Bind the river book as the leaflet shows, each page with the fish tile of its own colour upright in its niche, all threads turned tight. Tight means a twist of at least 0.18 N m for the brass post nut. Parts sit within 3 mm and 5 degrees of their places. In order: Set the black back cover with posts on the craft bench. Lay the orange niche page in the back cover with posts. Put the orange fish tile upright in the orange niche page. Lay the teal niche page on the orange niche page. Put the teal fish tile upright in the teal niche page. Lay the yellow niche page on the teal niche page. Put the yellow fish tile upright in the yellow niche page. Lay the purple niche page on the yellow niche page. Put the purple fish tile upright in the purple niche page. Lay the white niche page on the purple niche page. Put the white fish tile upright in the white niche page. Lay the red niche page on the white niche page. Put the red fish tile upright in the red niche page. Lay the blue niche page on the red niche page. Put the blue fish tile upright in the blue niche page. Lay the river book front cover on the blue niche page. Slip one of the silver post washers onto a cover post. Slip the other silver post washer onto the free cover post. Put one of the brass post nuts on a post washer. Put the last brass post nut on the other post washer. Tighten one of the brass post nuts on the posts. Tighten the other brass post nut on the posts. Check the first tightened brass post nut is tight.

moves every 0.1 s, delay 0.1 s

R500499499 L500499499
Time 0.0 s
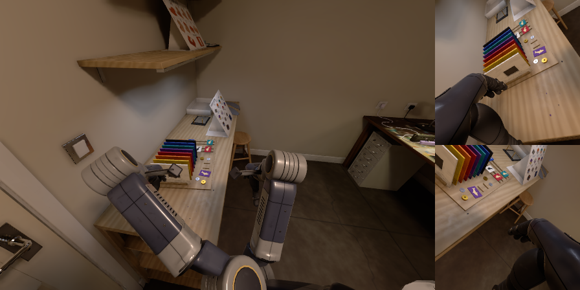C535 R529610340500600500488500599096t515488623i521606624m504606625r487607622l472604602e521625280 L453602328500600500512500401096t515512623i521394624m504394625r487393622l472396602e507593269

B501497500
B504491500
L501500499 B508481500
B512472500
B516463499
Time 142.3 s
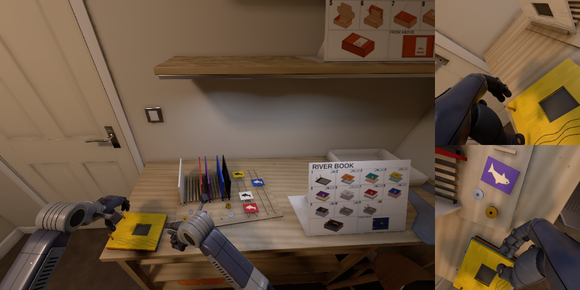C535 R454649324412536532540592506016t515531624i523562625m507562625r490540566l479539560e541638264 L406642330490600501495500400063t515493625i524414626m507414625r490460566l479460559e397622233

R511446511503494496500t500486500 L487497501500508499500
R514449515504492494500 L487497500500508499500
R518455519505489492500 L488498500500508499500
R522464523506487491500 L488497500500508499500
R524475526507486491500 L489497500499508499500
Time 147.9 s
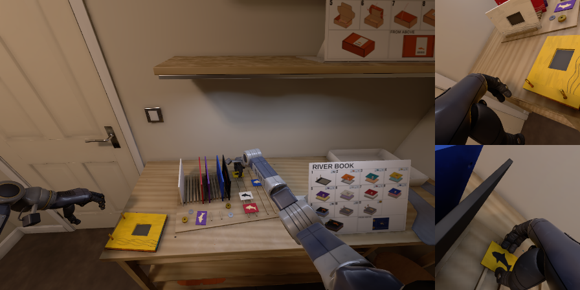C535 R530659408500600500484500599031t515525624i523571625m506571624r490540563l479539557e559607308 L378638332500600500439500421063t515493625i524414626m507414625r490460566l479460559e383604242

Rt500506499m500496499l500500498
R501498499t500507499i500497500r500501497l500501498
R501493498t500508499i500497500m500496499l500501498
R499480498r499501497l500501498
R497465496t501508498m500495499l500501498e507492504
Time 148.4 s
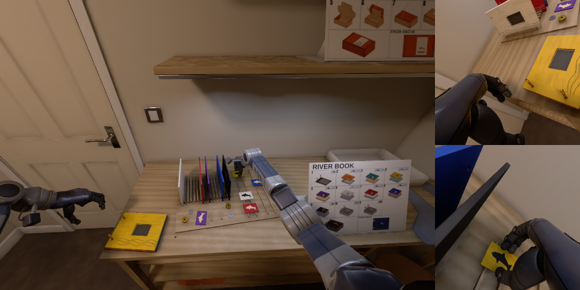C535 R529656408500600500484500599029t515526624i524569625m506571625r490541559l479540553e559607308 L378638332500600500439500421063t515493625i524414626m507414625r490460566l479460559e383604242

R495454494r499501498
R494450492500501500500t501507498l500501498
R490450491r500501499
R487450489
R480455484499501500500
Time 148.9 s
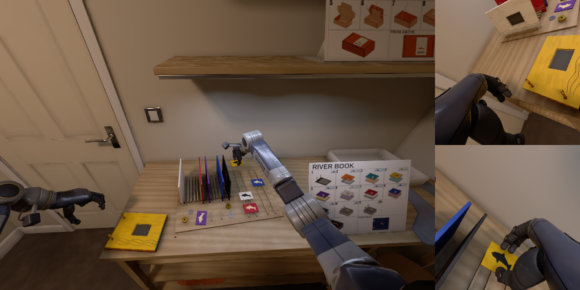C535 R524630404500600501485499599029t515526624i524569625m506571625r490542556l478542551e562602310 L378638332500600500439500421063t515493625i524414626m507414625r490460566l479460559e383604242

R473462478499502500500
R466473473500502500500e490495504
R461485471500502500500e488499502
R459493469499502500500
R459498468499502500500
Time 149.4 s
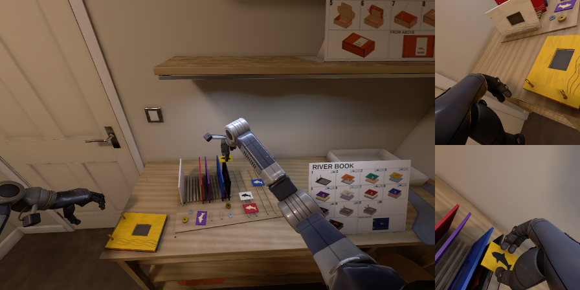C535 R505617390500600500489500599029t515526624i524569625m506571625r490542556l478542551e556601312 L378638332500600500439500421063t515493625i524414626m507414625r490460566l479460559e383604242

R459499468500502500500
R459500468500502500500
R458499468500502500500
R458499468500502500500
R459500468499502500500
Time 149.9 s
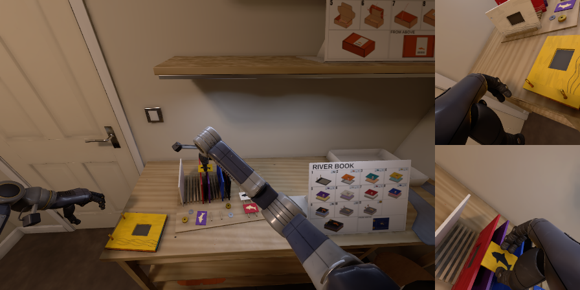C535 R481617372500600501493499600029t515526624i524569625m506571625r490542556l478542551e544603310 L378638332500600500439500421063t515493625i524414626m507414625r490460566l479460559e383604242

R459500468499502500500e473495498
R459499468500502500500e472493498
R459499468500503500500e469493495
R459500468e467492493
R459499468500502501500e466492491
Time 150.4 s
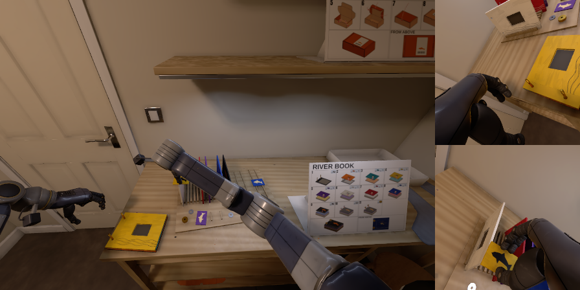C535 R458617355500600500497500600029t515526624i524569625m506571625r490542556l478542551e527600308 L378638332500600500439500421063t515493625i524414626m507414625r490460566l479460559e383604242

R459499468500503501500e465490489
R459501468e464489487
R460506469500502500500e466490484
R462514470500502500500
R467524473500502500500
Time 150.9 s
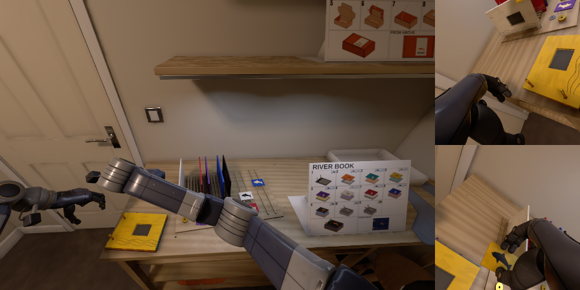C535 R435620338500600500502500600029t515526624i524569625m506571625r490542556l478542551e509595300 L378638332500600500439500421063t515493625i524414626m507414625r490460566l479460559e384604242

R473535478
R480543484500501501500
R487547489
R492550492
R493551493
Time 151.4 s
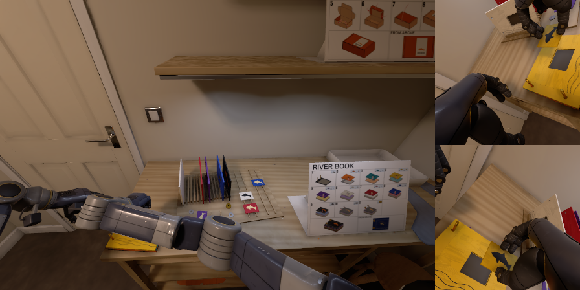C535 R425645330500600499504501600029t515526624i524569625m506571625r490542556l478542551e502600290 L378638332500600500439500421063t515493625i524414626m507414625r490460566l479460559e384604242

R495539494501501501500
R498517496
hold
hold
hold
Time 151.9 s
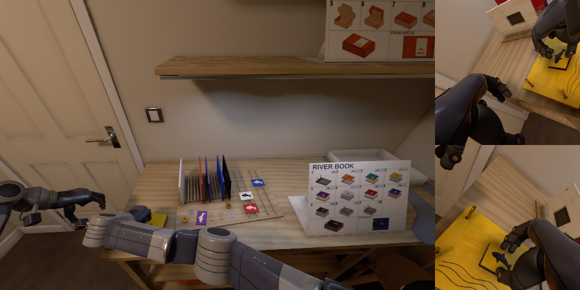C535 R423655329500600500505500600029t515526624i524569625m506571625r490542556l478542551e500602286 L378638332500600500439500421063t515493625i524414626m507414625r490460566l479460559e384604243

hold
R502503499503501503500
R502506499506502506500
R503506499505501505500
R502503499503500503500
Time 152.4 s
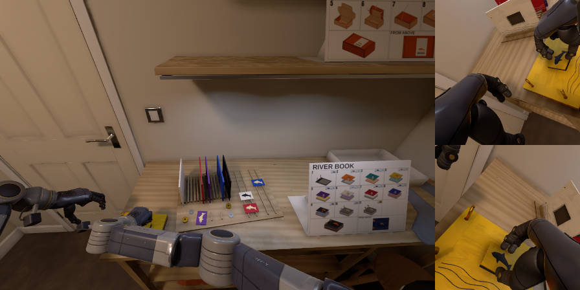C535 R423657329494600506506494600029t515526624i524569625m506571625r490542556l478542551e503606287 L378638332500600500439500421063t515493625i524414626m507414625r490460566l479460559e384604243

R503502497
R503500496500500500500
R503500498498500498500
R501501500497500497500
R500500500497500497500
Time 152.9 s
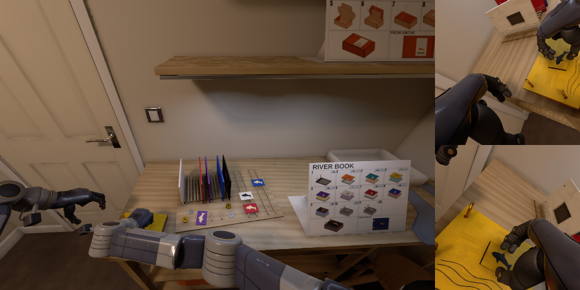C535 R424658329495600505506496600029t515526624i524569625m506571625r490542556l478542551e503606286 L378638332500600500439500421063t515493625i524414626m507414625r490460566l479460559e384604243

R499499500497500498500r500501499
Rt501504499i500500499m500497499r500500501l500499501
Rt500497500i500504500m500501500r500499504l501498506
Rt500493500i500506500m500504500r500499506l501498505
Rt500492501i500506501r500499505l501499507
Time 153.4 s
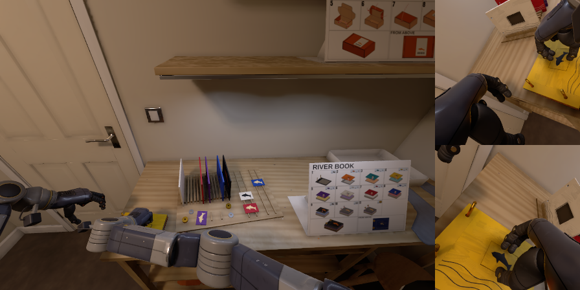C535 R423658329497600502506498600033t515524624i524572625m506572625r490541560l479540555e501604286 L378638332500600500439500421063t515493625i524414626m507414625r490460566l479460559e384604242

hold
Rt500498500r500500502
Rr500500502l500500501
R502498499r500500502
R502489499r500500502
R501480500e498492506
